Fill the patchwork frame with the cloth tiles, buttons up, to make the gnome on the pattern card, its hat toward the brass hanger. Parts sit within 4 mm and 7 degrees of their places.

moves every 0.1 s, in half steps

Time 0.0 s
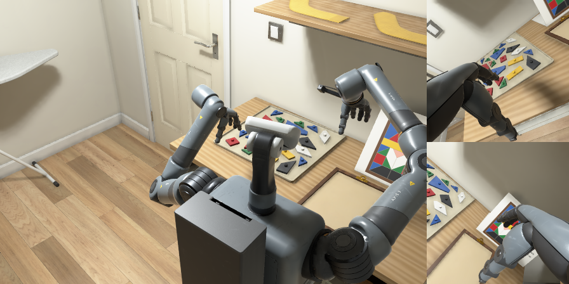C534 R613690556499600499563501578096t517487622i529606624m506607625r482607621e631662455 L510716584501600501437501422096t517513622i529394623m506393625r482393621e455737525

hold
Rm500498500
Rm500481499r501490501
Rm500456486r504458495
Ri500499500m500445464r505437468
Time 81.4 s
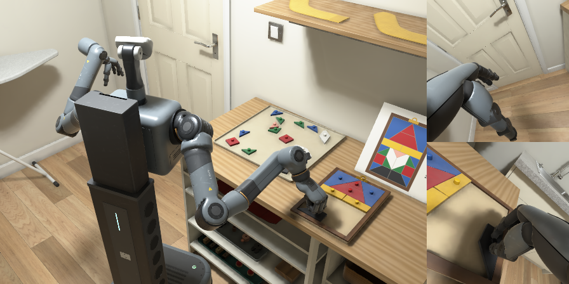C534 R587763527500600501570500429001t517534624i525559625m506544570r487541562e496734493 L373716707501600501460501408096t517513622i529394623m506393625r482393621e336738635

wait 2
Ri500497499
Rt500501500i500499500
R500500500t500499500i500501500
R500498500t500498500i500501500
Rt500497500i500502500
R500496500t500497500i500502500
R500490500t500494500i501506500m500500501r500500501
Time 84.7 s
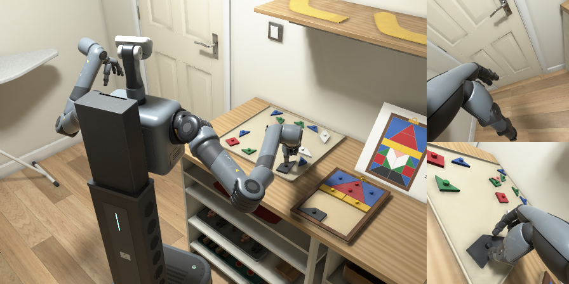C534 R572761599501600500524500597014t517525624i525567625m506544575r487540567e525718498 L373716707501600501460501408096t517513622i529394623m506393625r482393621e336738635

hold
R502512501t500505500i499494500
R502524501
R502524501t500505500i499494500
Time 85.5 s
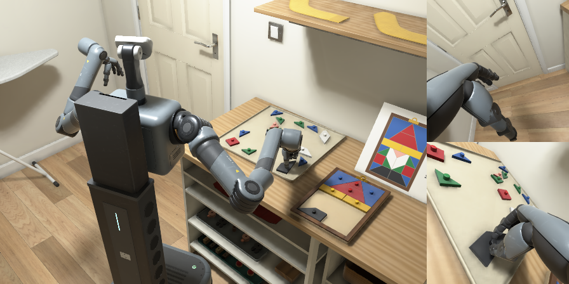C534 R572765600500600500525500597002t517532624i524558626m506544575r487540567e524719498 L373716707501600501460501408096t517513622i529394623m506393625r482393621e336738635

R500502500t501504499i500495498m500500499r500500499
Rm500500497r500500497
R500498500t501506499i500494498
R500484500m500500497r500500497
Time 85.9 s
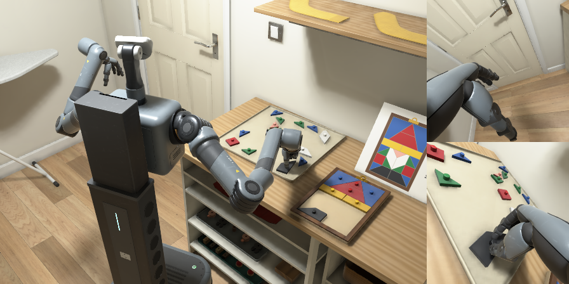C534 R572765600500600500525500597002t517532624i524557625m506544572r487540564e524719498 L373716707501600501460501408096t517513622i529394623m506393625r482393621e336738635

R501466498
R502452492499504502500
R506446485499510502500
R515462460500524500500
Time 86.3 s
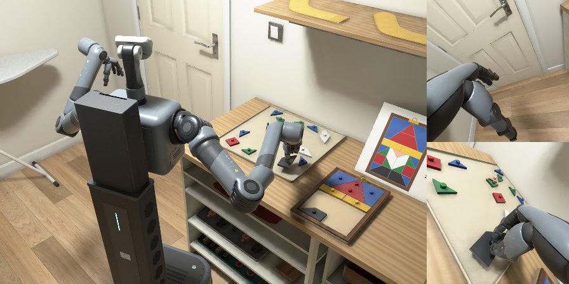C534 R573756598500600500528500596001t516533624i524557625m506544571r487540562e524718497 L373716707501600501460501408096t517513622i529394623m506393625r482393621e336738635

R521482435500540500500
R530494411500554500500e431530472
R536498396500562500500e423542480
R539500390498566499500e425554495
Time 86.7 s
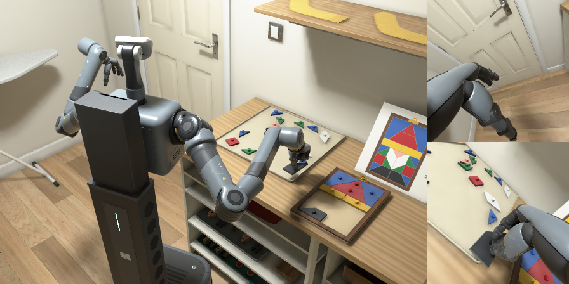C534 R578754583500600501556499583001t516533624i524557625m506544570r487540562e510723491 L373716707501600501460501408096t517513622i529394623m506393625r482393621e336738635

R539502390498568499500e435548502
R537504390499568502500e447530498
R537502390498568501500
R540500388498568499500
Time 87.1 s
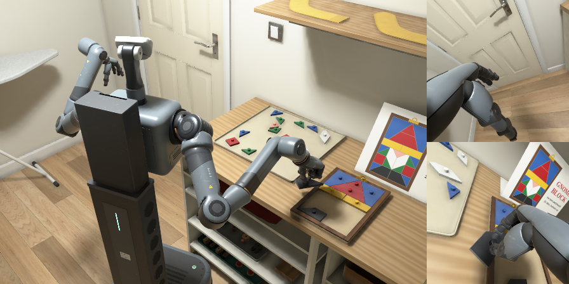C534 R587754556499600501592500539001t516533624i524557625m506544570r487540562e498731491 L373716707501600501460501408096t517513622i529394623m506393625r482393621e336738635

R540502388498568499500
R540502388498566499500
R539502390498566499500
R538504394498566499500
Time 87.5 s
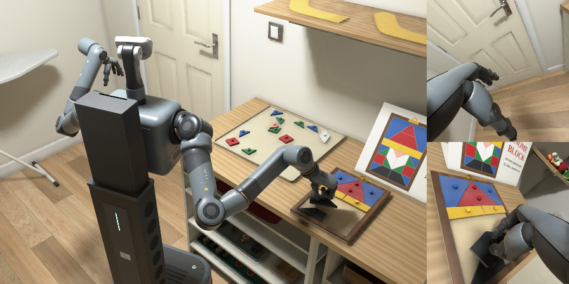C534 R595754531500600501599500489001t516533624i524557625m506544570r487540562e495733492 L373716707501600501460501408096t517513622i529394623m506393625r482393621e336738635

R536506404498560501500
R528514425498546501500
R520520449498532499500
R511520474498516499500e503500503
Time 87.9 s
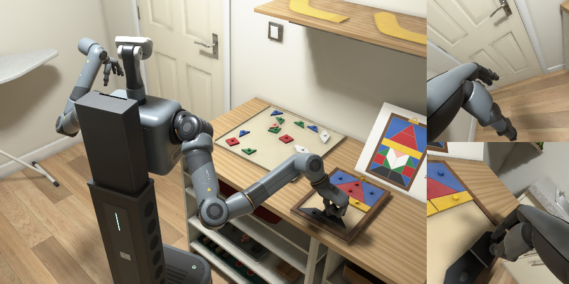C534 R601757514500600501589501455001t516533624i524557625m506544570r487540562e498735494 L373716707501600501460501408096t517513622i529394623m506393625r482393621e336738635

R504516493498506499500e498498499
R500510500
hold
hold
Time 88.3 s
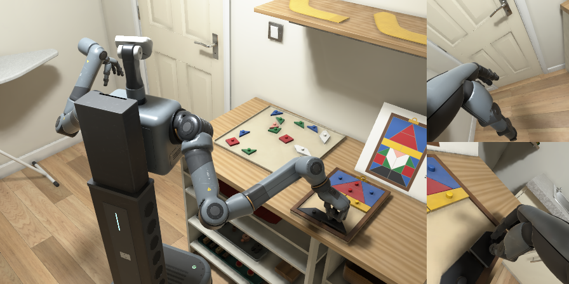C534 R602759513500600500588500452001t516533624i524557625m506544570r487540562e498735494 L373716707501600501460501408096t517513622i529394623m506393625r482393621e336738635

hold
R502500501501500502500
R504500501505502505500
R506502502508502508500
R507502498511502513500
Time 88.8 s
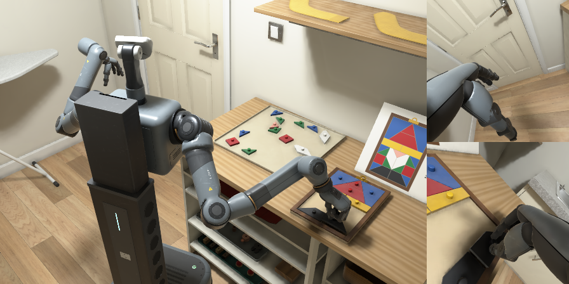C534 R602759513497600502588504452001t516533624i524557625m506544570r487540562e500735495 L373716707501600501460501408096t517513622i529394623m506393625r482393621e336738635

R505504495512502511500
R503504497507500506500
R501504498
R501504498498500499500
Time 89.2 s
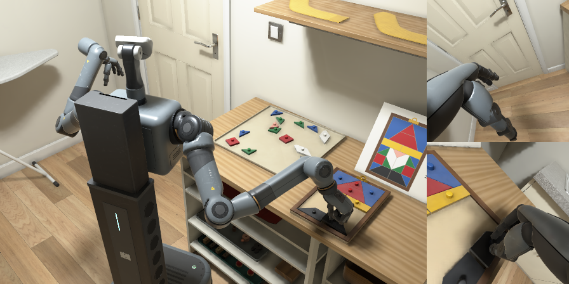C534 R603760513491599509587512452001t516533624i524557625m506544570r487540562e502735495 L373716707501600501460501408096t517513622i529394623m506393625r482393621e336738635

R500506500495500495500
R498506501492500492500
R496506501492500492500
R494508500492500492500
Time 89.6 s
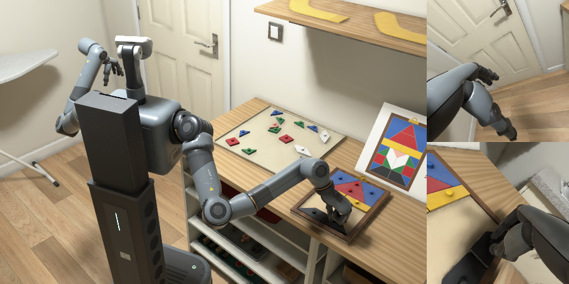C534 R603761513495600505587507451001t516532624i524557625m506544570r487540562e500735495 L373716707501600501460501408096t517513622i529394623m506393625r482393621e336738635

R494508498494500492500
R498506499495500495500
R498506499
R498502499499500498500
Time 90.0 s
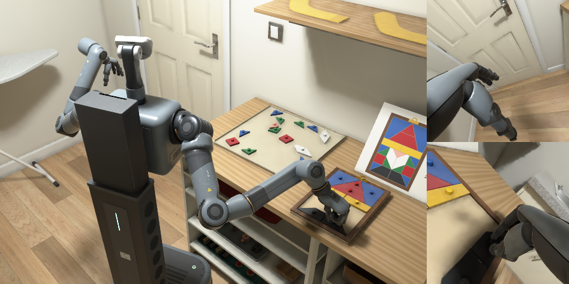C534 R602763513499600500587501451001t516532624i524557625m506544570r487540562e498736495 L373716707501600501460501408096t517513622i529394623m506393625r482393621e336738635

hold
hold
hold
Rt501503499i500498499
R500498500t500499500i500499500
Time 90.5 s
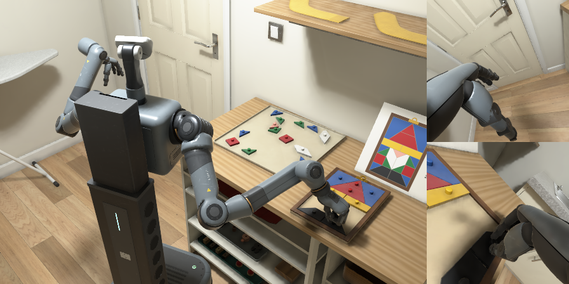C534 R602763513500600500587500451001t516532624i524557625m506544570r487540562e497736495 L373716707501600501460501408096t517513622i529394623m506393625r482393621e336738635

Ri500501500
R500496500t500498500i500501500
Rt500498500i500502500
R500496500t500497500i500503500
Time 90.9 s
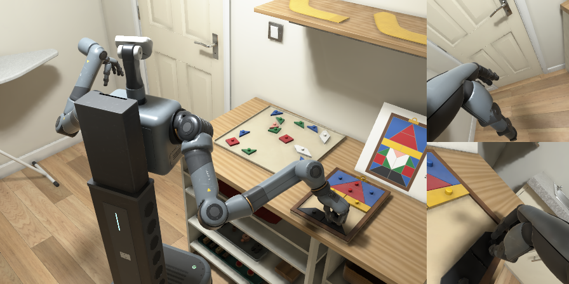C534 R602762513500600500587500451004t516531624i525559625m506544570r487540562e497736495 L373716707501600501460501408096t517513622i529394623m506393625r482393621e336738635

R500490500t501493500i501509500m500500502r500500502
R501484502t501495500m500500503r500500503
R500476506500498500500m500500503r500500503
R501470519500496500500m500500502r500500502
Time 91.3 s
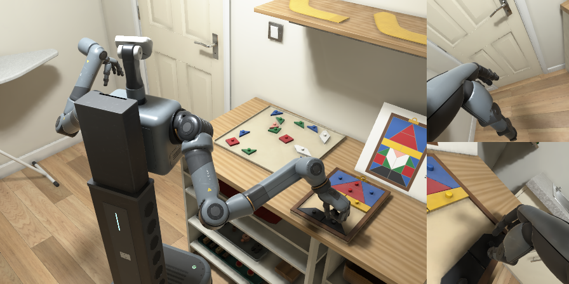C534 R602759513500600500588500452014t517525624i525567625m506544573r487540565e498736495 L373716707501600501460501408096t517513622i529394623m506393625r482393621e336738635

R502476546500488500500e521490499
R505488574500480500500m500500501r500500501e526494503
R507496601500474500500e534500511
R510498618500468500500e545502518
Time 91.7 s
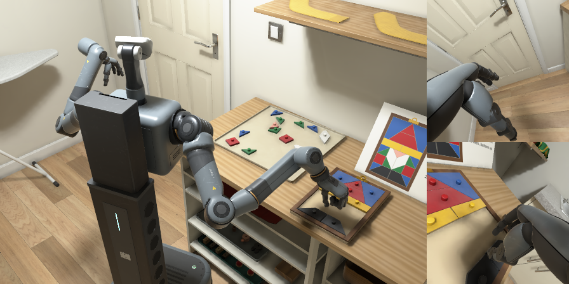C534 R603756528500600500593500464015t517524624i525568625m506543574r487540566e504735496 L373716707501600501460501408096t517513622i529394623m506393625r482393621e336738635

R510498627500466500500t500501500e550500523
R508500626502466501500e553498526
R508500626502466501500e556496531
R508500626500466500500e561496537
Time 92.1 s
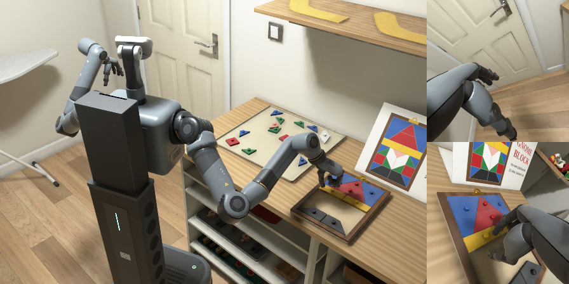C534 R605756556500600500599500489014t517525624i525568625m506544575r487540567e516734502 L373716707501600501460501408096t517513622i529394623m506393625r482393621e336738635

R508498626500466500500e562494541
R508498626502466501500e561492545
R510498627502466501500e561490551
R510498627502466499500e559488557
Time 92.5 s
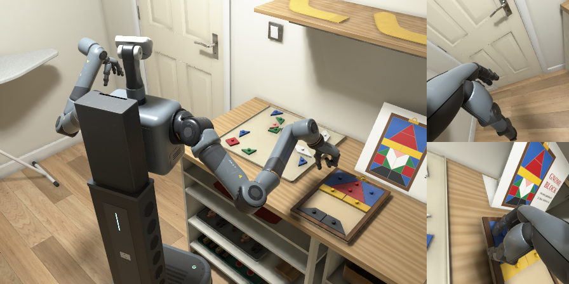C534 R607756581499600499599501512014t517525624i525568625m506544575r487540567e530732512 L373716707501600501460501408096t517513622i529394623m506393625r482393621e336738635

R508498626502466499500e557486560
R508500626502466501500
R510500627502466501500
R510498629502466499500
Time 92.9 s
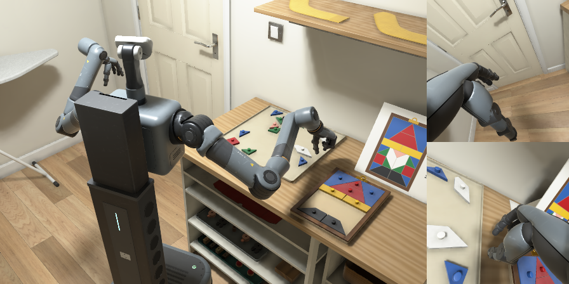C534 R609756609499600499593501537014t517525624i525568625m506544575r487540567e542729527 L373716707501600501460501408096t517513622i529394623m506393625r482393621e336738635

R508498628502466499500
R508498626502466499500
R510498627502466499500
R510500629502466501500
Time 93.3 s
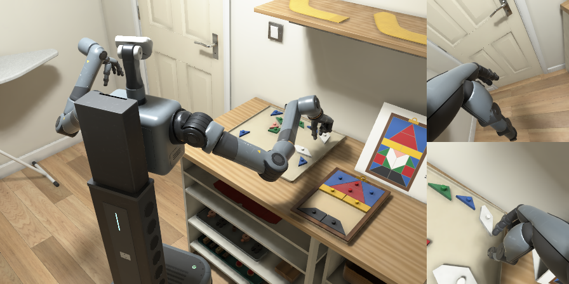C534 R611756640500600499579501561014t517525624i525568625m506544575r487540567e550726547 L373716707500600501460501408096t517513622i529394623m506393625r482393621e336738635

R510502629502466501500
R508506626502468499500
R506514611502472499500
R503522592502476499500
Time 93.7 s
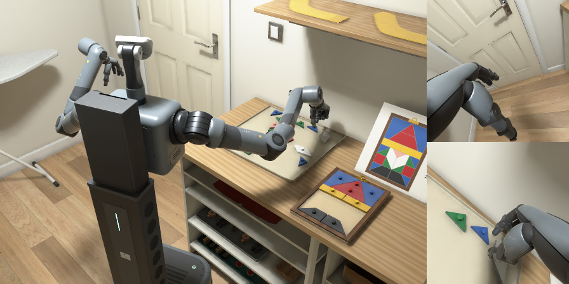C534 R613757663499600499564501577014t517525624i525568625m506544575r487540567e550722573 L373716707500600501460501408096t517513622i529394623m506393625r482393621e336738635

R503522559502484499500
R500518531502492499500
R499512512
hold
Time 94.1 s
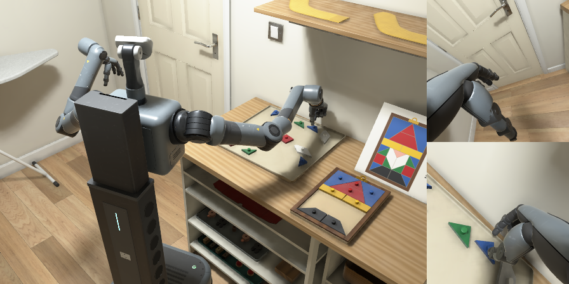C534 R613761675500600500556500583014t517525624i525568625m506544575r487540567e548720582 L373716707500600501460501408096t517513622i529394623m506393625r482393621e336738635

hold
hold
hold
R502504494
R503506488
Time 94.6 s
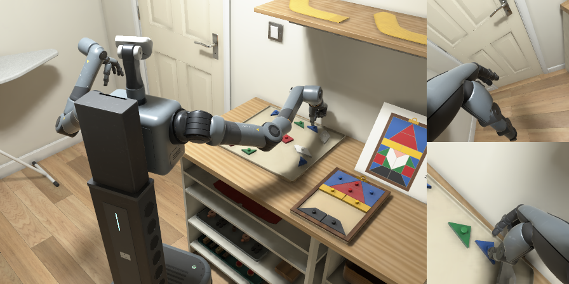C534 R614762674500600500556500583014t517525624i525568625m506544575r487540567e548721582 L373716707501600501460501408096t517513622i529394623m506393625r482393621e336738635

R503504490
hold
hold
R498510499t500503500i500495500
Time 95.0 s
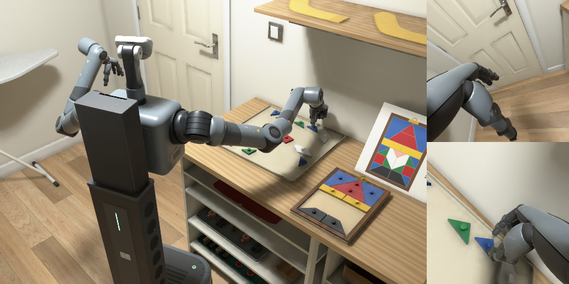C534 R614762673500600500556500583014t517525624i525568625m506544575r487540567e548721581 L373716707501600501460501408096t517513622i529394623m506393625r482393621e336738635

R500518500t500506500i499493500
R500520500i499493500
R500516500t500505499i499492499
R500510500t500505499i500492499
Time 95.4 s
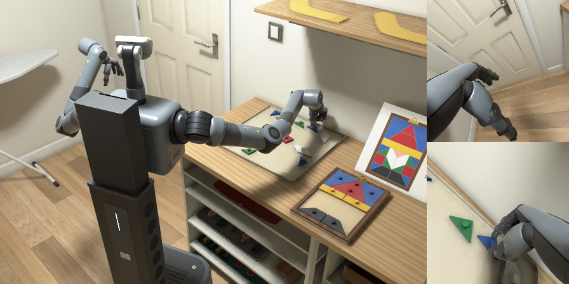C534 R614766673500600500556500583005t517531624i525561626m506544575r487540567e548722581 L373716707501600501460501408096t517513622i529394623m506393625r482393621e336738635

Rt500504500i500493500
R500500500t500501500i500497499
Rt501503499i500497498m500500498r500500498
Rm500500497r500500497
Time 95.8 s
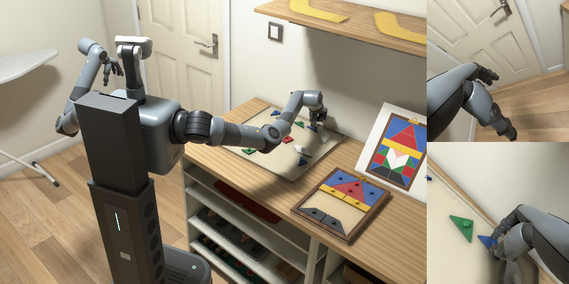C534 R614766673500600500556500583002t517532624i524557625m506544574r487540566e547722581 L373716707501600501460501408096t517513622i529394623m506393625r482393621e336738635

R500498500m500500497
R500482500m500500497r500501498
R499462498500498500500
R498446493
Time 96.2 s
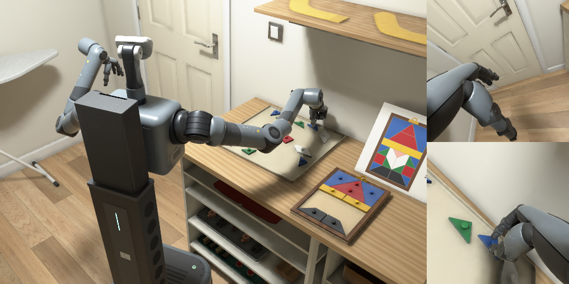C534 R614762673500600500556500583002t517532623i524557625m506544570r487541563e548721581 L373716707501600501460501408096t517513622i529394623m506393625r482393621e336738635

R496444482500496500500
R491462456500492500500
R484484428499486502500
R478496401499480502500e514508386
